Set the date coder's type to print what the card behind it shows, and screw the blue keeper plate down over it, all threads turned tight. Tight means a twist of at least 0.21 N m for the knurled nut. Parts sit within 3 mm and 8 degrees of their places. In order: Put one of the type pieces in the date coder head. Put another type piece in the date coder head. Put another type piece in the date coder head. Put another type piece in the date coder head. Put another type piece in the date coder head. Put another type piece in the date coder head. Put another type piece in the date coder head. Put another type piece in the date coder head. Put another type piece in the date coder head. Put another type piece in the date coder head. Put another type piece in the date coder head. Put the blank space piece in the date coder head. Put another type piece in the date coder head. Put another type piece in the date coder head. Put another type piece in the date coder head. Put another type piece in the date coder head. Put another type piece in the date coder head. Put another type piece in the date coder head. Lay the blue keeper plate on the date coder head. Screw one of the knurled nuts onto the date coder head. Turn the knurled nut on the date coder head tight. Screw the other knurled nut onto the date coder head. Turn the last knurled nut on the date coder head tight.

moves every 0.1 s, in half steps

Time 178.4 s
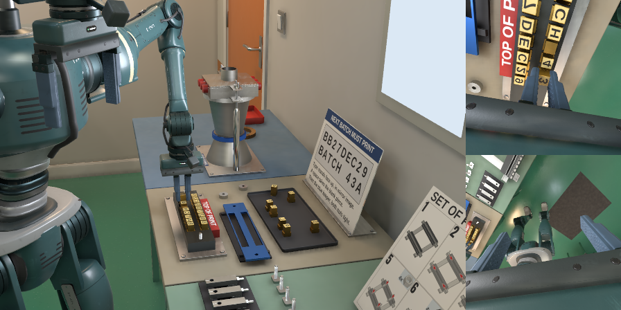C522 R449558431500600500454500411110e381516404 L465673594500600500403500477015e453555634

L499506498
L500510500
L501510502
L500510500
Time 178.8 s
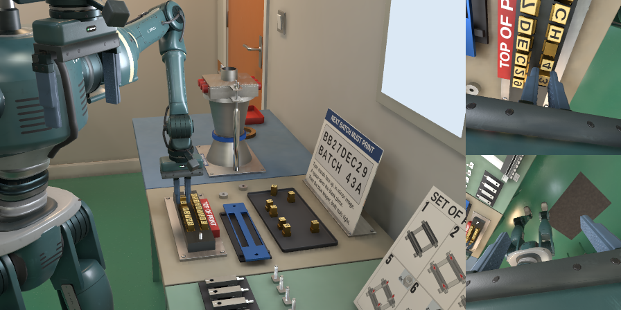C522 R449558431500600500454500411110e381516404 L465674594500600500403500477015e454556634

L500510500
L501510502500500500510
L501506502500500500508
hold
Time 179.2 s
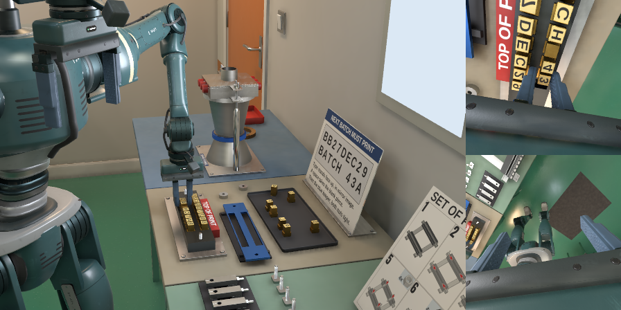C522 R449558431500600500454500411110e381516404 L466676594500600500403500477023e455558633

hold
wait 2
L499492498
L500484500
L500476500
